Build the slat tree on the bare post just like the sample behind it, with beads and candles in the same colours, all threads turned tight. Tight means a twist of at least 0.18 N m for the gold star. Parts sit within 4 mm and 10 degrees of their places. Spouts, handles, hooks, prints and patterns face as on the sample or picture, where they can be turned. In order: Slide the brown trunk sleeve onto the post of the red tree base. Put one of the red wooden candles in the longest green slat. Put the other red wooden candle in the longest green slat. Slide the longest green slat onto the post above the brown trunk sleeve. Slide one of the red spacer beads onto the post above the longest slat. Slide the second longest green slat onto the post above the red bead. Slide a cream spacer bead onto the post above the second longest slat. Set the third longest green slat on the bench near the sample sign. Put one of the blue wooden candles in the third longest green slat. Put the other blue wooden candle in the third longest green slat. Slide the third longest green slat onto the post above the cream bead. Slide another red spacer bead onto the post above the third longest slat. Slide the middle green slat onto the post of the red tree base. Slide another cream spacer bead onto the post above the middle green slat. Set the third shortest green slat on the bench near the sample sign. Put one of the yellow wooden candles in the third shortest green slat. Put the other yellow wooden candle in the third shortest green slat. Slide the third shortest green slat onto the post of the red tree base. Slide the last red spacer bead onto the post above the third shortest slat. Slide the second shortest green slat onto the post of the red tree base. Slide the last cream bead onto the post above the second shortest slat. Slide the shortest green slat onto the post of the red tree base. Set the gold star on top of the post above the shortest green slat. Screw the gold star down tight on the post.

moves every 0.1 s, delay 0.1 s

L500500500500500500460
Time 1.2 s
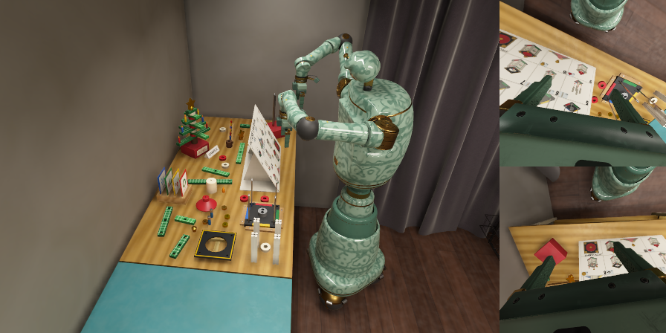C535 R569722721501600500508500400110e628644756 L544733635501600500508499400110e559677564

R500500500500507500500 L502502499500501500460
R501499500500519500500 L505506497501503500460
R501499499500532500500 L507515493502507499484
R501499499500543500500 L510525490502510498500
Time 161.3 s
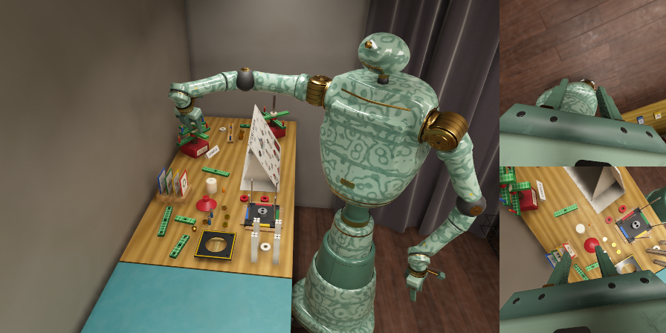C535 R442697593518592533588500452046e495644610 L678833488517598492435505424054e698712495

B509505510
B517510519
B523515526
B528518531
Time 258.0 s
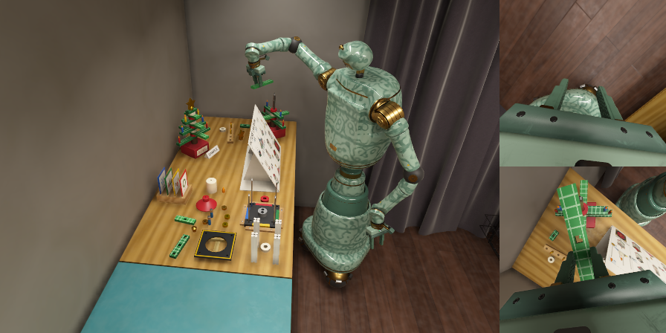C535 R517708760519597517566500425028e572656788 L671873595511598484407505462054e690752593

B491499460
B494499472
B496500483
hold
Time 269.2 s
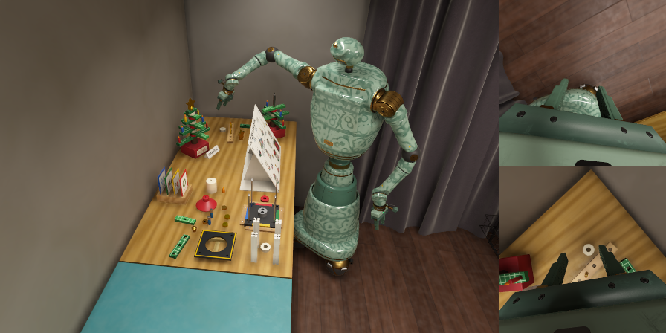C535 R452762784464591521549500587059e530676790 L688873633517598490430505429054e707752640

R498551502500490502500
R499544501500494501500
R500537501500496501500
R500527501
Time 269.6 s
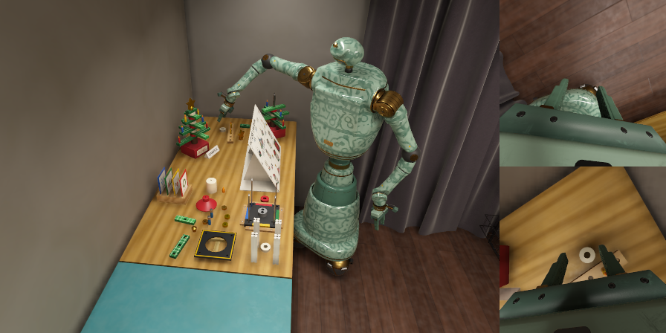C535 R451783784460590516537500593059e525685786 L688873633517598490430505429054e707752640

R500518500
R500509500
hold
hold
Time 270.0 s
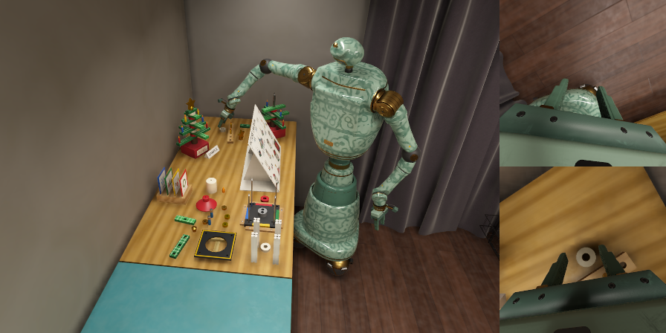C535 R451789785459590515536500593059e524689785 L688873633517598490430505429054e707752640

hold
hold
R503504500
R504509500
R504514500
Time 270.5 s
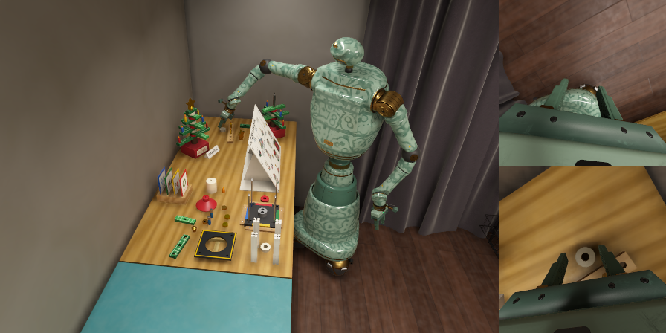C535 R452791785459590515536500593059e524690784 L688873633517598490430505429054e707752640

R502517500
R501515500
R500510500
R500504500
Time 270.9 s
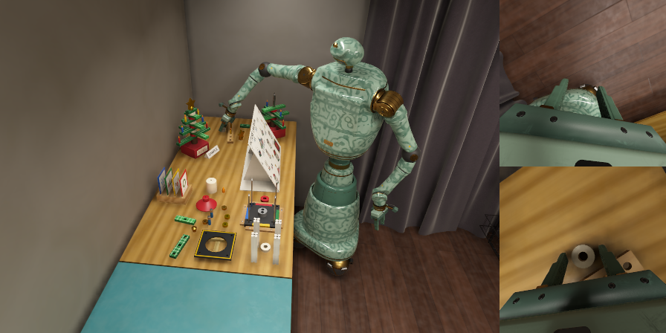C535 R452797785459590515536500593059e522694783 L688873633517598490430505429054e707752640

hold
hold
R500500500501500500460
R500500500500500500460
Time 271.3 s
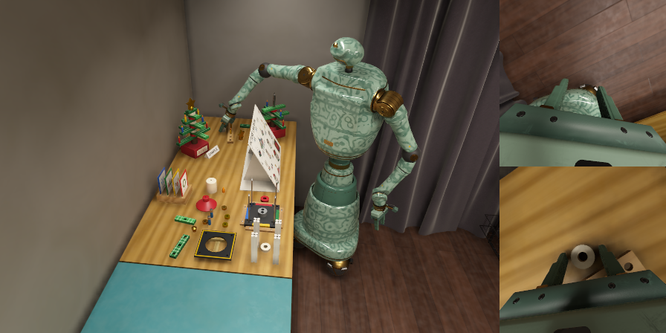C535 R452798785459590516536500593047e522694782 L688873633517598490430505429054e707752640

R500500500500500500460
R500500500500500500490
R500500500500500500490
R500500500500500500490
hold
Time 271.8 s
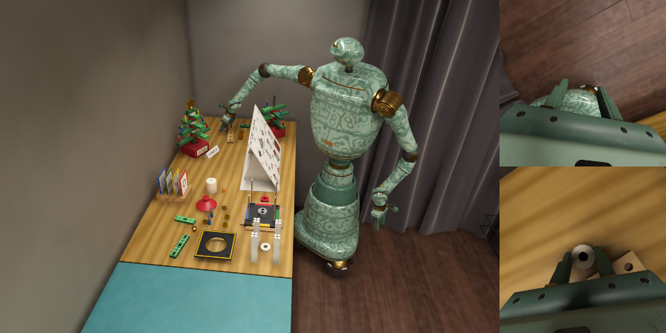C535 R452798785459590516536500593041e522694782 L688873633517598490430505429054e707752640

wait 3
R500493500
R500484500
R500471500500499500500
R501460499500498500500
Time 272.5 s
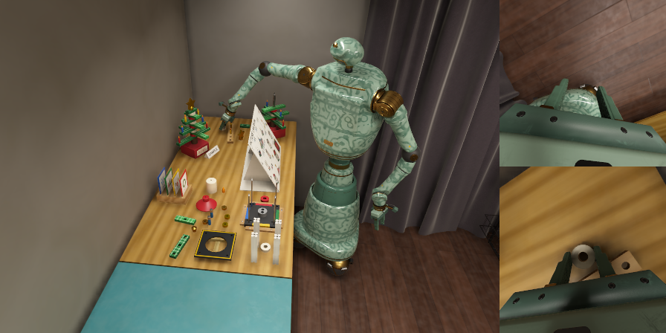C535 R452793785459590516536500593041e523692783 L688873633517598490430505429054e707752640

R501453498500496500500
R501450497500494500500e518469514
R501449495500490500500e520472514
R501449493499486499500e521472512
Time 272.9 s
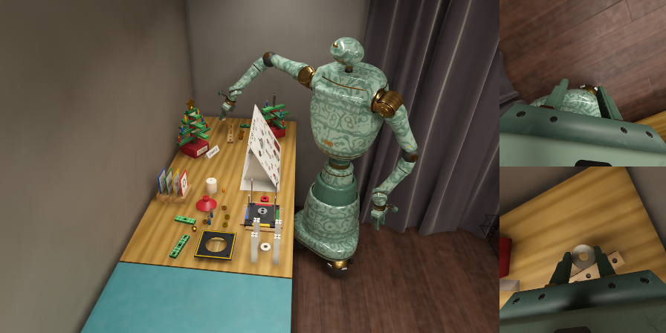C535 R452771783457590512527499596041e531676790 L688873633517598490430505429054e707752640

R502450491499484499500
R504450489500483500500
R505451486500483500500
R506454484500484500500
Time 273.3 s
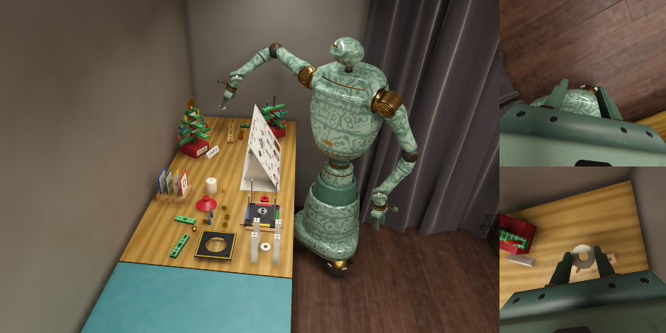C535 R454750779456590502503499600041e539665794 L688873633517598490430505429054e707752640

R506460483500486500500
R506466483499487500500
R506473484499489500500
R506479487500492500500
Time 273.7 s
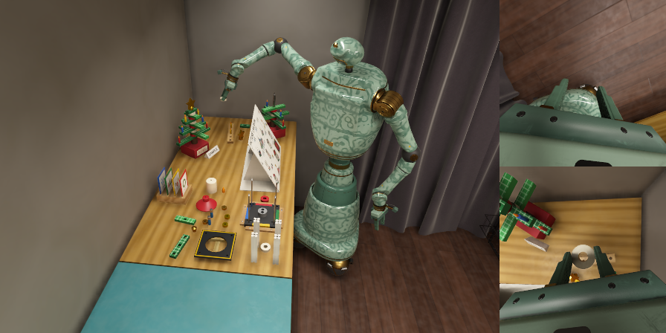C535 R457735772456590493485500599041e545659795 L688873633517598490430505429054e707752640

R505485489500495500500
R503490493500496500500
R501496496
hold
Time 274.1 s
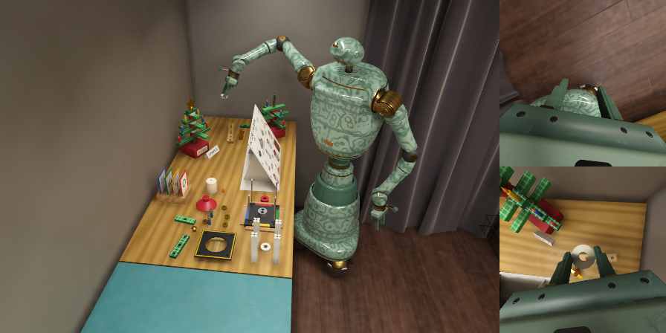C535 R458731768457590491479500598041e547658795 L688873633517598490430505429054e707752640

hold
hold
B500501499
B500505493
R501499500 B499514480
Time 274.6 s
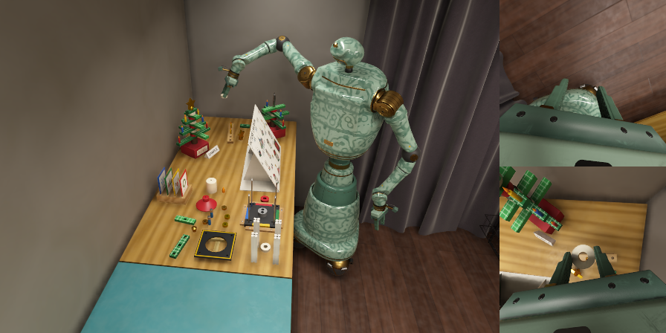C535 R458731769457590491479500598041e548658795 L688873633517598490430505429054e707752639

B498524466
B498533452
B498541442
B498547434
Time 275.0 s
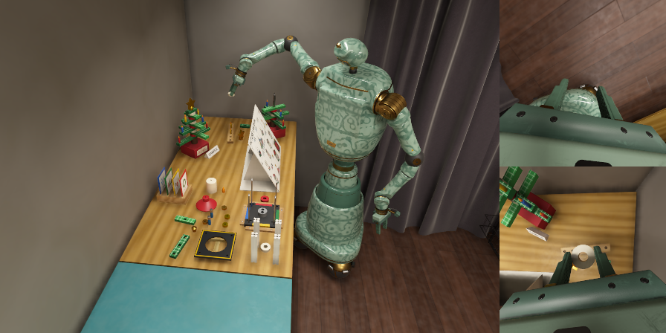C535 R476731780456590496490500600041e571658797 L689873620515598488422505437054e708752621

R500499499 B498550429
B498551427
B499550428
B499548432
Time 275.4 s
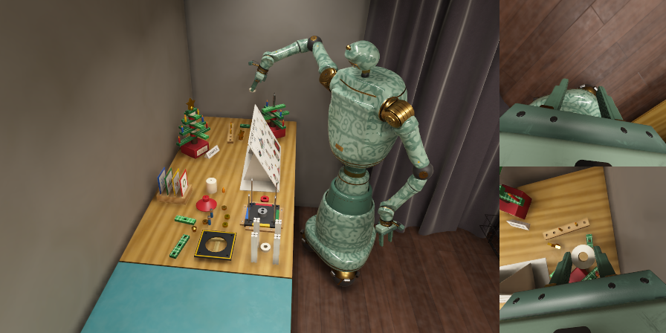C535 R511730796456590505511500599041e608658792 L687873595513598485411505454054e705752592

B498543439
B498536449
B498527462
B499517476
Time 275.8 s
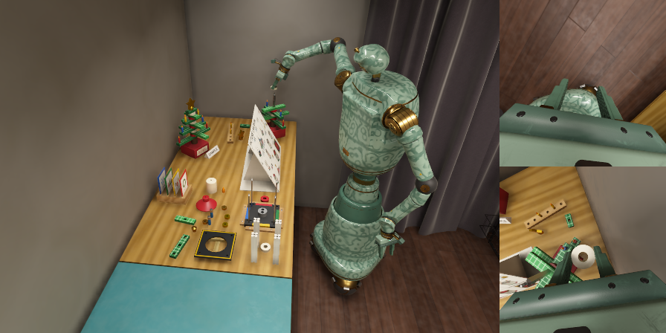C535 R542730803458590513528500596041e634658784 L680873575510598484405505470054e699752571

B499507489
hold
hold
hold
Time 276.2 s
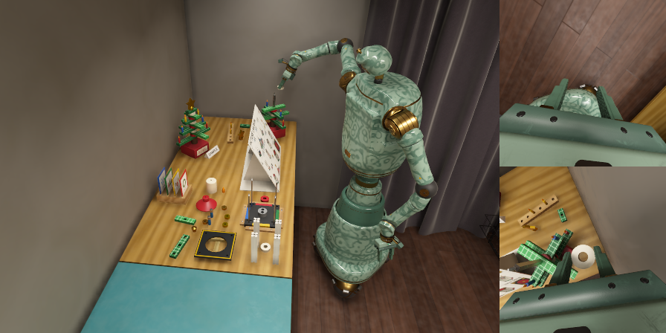C535 R547731804458590514531500595041e637658783 L679873572509598483404505473054e698752568

hold
R500495495500498500500
R500491491500496500500
R499485483500493500500
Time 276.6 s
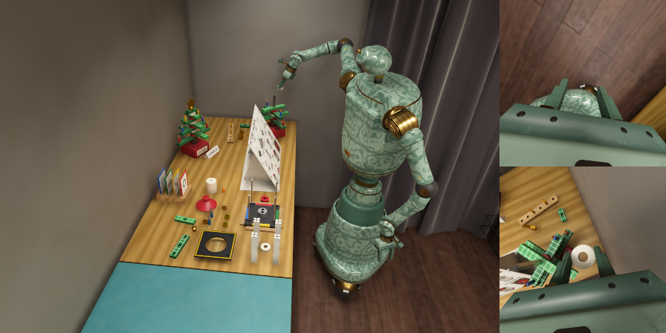C535 R547729803458590513529500596041e638657783 L679873572509598483404505473054e698752568

R498481474500490500500
R497480463500487500500
R497482455500486500500
R496487451499487500500
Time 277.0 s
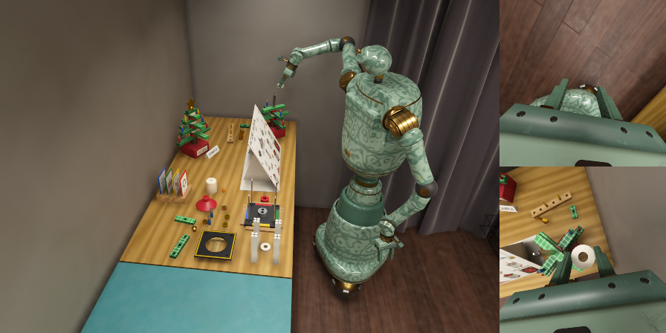C535 R546722790456590507514499599041e640654781 L679873572509598483404505473054e698752568

R496493452499490500500
R496499458499494500500
R496503465500497500500e492502501
R497506476
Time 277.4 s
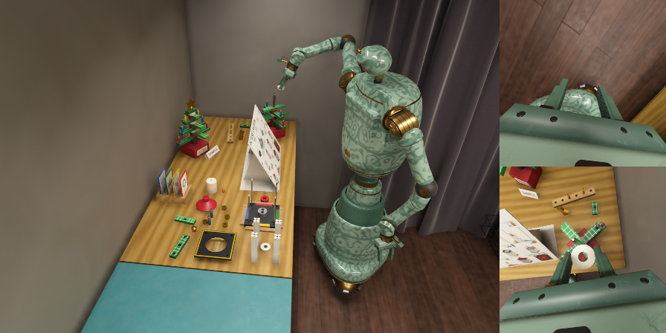C535 R545720771456590501502500600041e638653781 L679873572509598483404505473054e698752568

R499508486
R500505494
hold
hold
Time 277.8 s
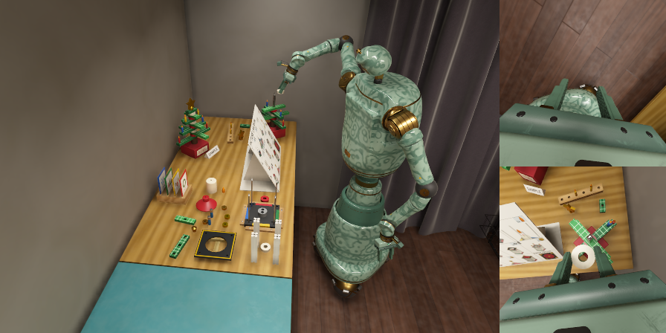C535 R544722766456590501501500600041e636653781 L679873572509598483404505473054e698752568

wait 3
R494500504
R487500507
R481502510
R480503512
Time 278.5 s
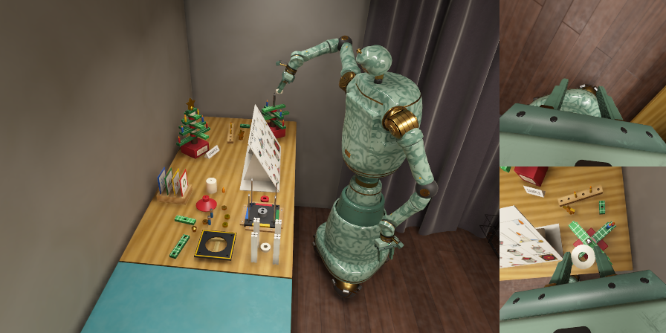C535 R541722768456590501501500600041e632655782 L679873572509598483404505473054e698752568

R486506508
R494509504
R498510501500500500500
R500511500
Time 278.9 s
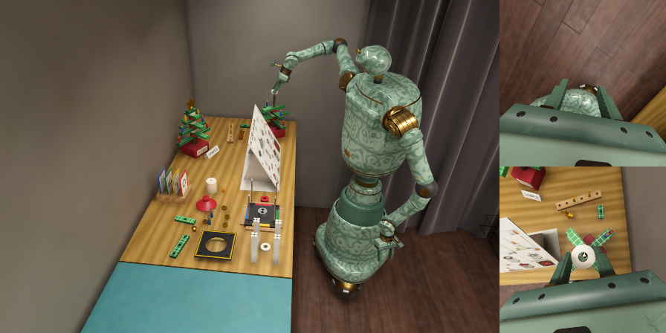C535 R535725771456590501501500600041e628658783 L679873572509598483404505473054e698752568

R500511500
R500511500
R500514500
R501519500
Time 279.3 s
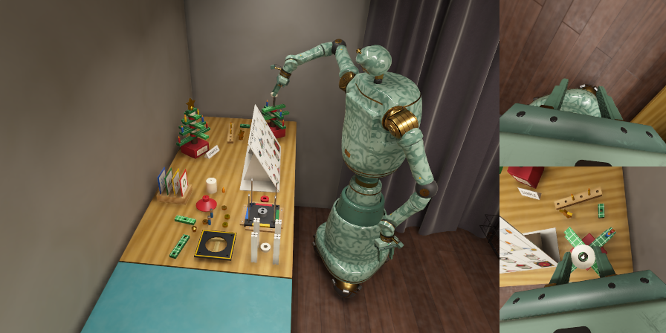C535 R535730771456590501501500600041e627660783 L679873572509598483404505473054e698752568

R500526500
R500532500
R500530500
R500524500
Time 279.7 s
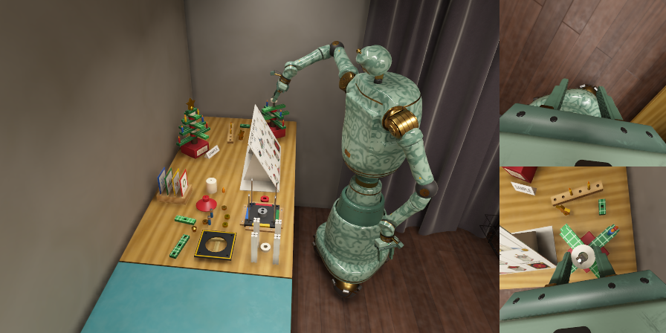C535 R535742771456590500501500600041e624664784 L679873572509598483404505473054e698752568

R500517500
R500511500
R500505500
hold
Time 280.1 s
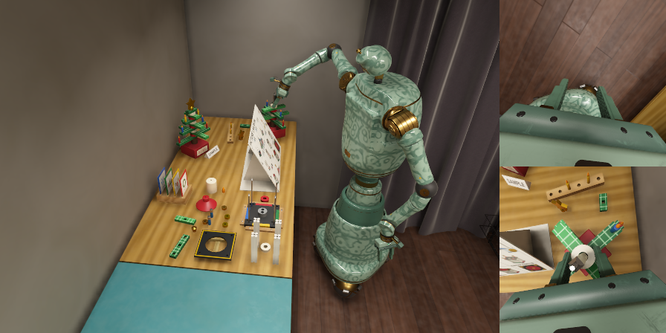C535 R535748771456590500501500600041e622666785 L679873572509598483404505473054e698752568

hold
hold
R500500500500500500513
hold
R500499499
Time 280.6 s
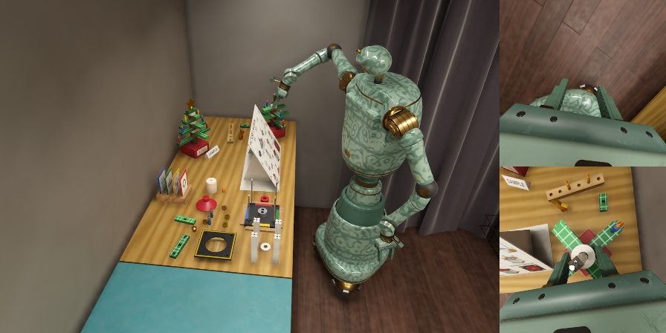C535 R535749771456590500501500600054e622666785 L679873572509598483404505473054e698752568

hold
R501498500
R504492500
R508484500
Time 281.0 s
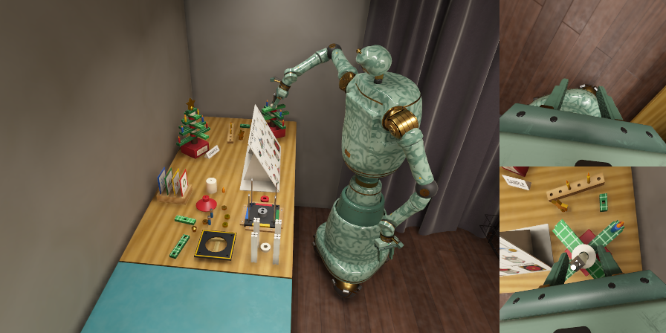C535 R536748771456590500501500600054e623665785 L679873572509598483404505473054e698752568

R514472500
R516463500
R510457501
R500455504
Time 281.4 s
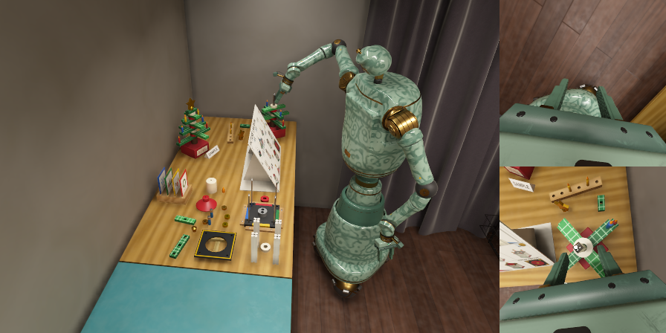C535 R541735771456590501501500600054e631656782 L679873572509598483404505473054e698752568

R488462511e501498500
R479471518
R474486522
R473498522
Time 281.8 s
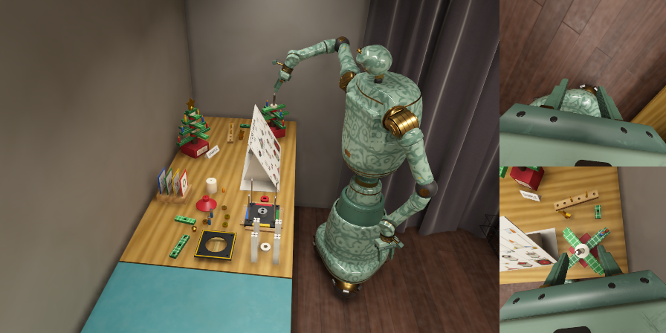C535 R535721777456590501501500600054e628657783 L679873572509598483404505473054e698752569

R478504517
R486506512
R494504506
hold
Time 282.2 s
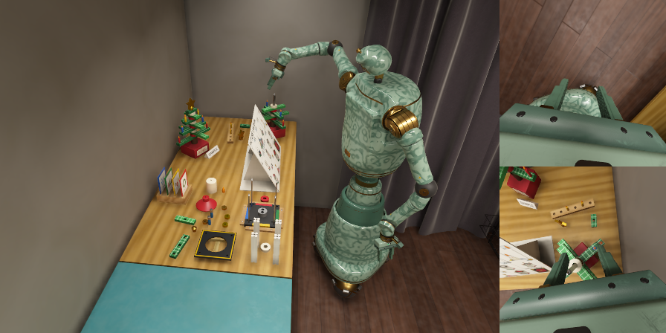C535 R527723783457590500501500600054e622662784 L679873572510598483404505473054e698752569

hold
R500499500500500500500
hold
R500500500
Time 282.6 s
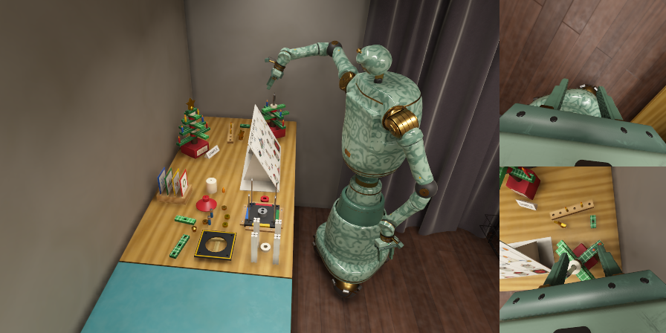C535 R527722783456590500501500600054e622662784 L679873572509598483404505473054e698752569

hold
B504502507
B509506519
B516511533
B522515545
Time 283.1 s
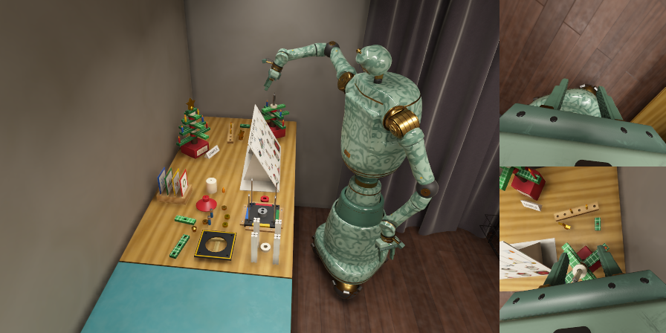C535 R518723773456590498496500600054e613662778 L680873570510598484405505468054e699752567

B527518555
B531521563
B533523568
B534524571
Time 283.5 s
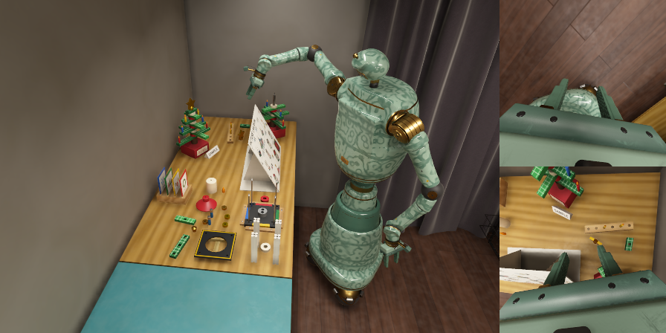C535 R489723733457590490478500598054e582662755 L685873562513598486413505452054e705752563

B534524570
B532523567
B529520561
B525517552
